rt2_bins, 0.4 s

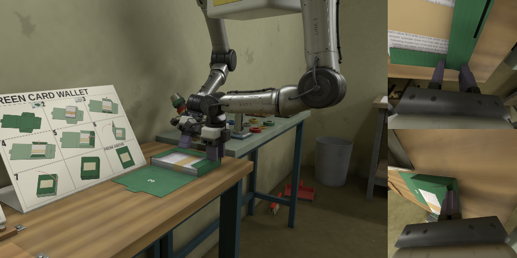R 176 -150 38, 51 22 -83, -77 -33 -55, 0. L 148 12 44, -6 -3 -100, -92 -39 6, 32. Base. Camera 737 812 363, -52 -82 -23, -85 53 1

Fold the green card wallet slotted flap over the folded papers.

0 127 127 128 128 128 128 255 130 128 152 127 128 128 165 128 128 128
